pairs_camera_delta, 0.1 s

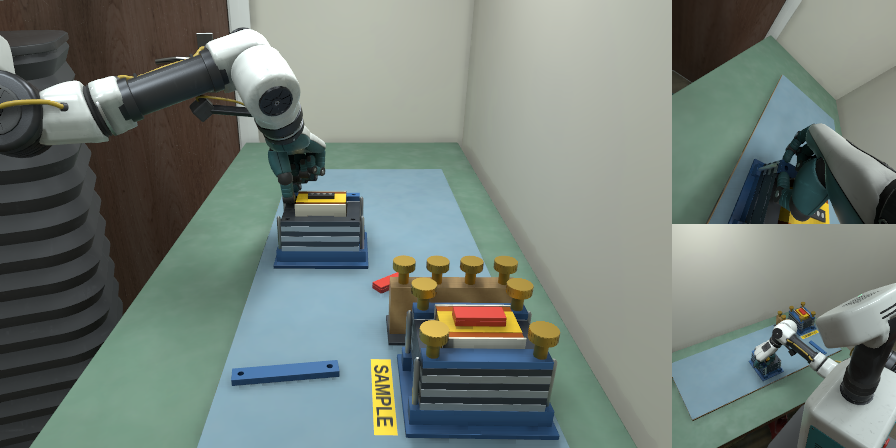R -66 -37 852, 10 92 38, 16 -39 91, 5, tips 15 32 107, 18 60 109, 6 45 63, -10 43 56, -22 42 51. Base. Camera 398, -1 -91 -41

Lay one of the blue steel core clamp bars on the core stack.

position x=+0 y=+0 z=-1 rotation rx=+0.0 ry=+0.2 rz=+0.1 grip=-5 thumb thumb_x=+1 thumb_y=+2 thumb_z=-1 index index_x=+1 index_y=-3 index_z=-1 middle middle_x=+0 middle_y=+0 middle_z=+0 ring ring_x=+0 ring_y=+0 ring_z=+0 little little_x=+1 little_y=-1 little_z=+1 | base forward=+0 left=+0 turn_left=+0.0
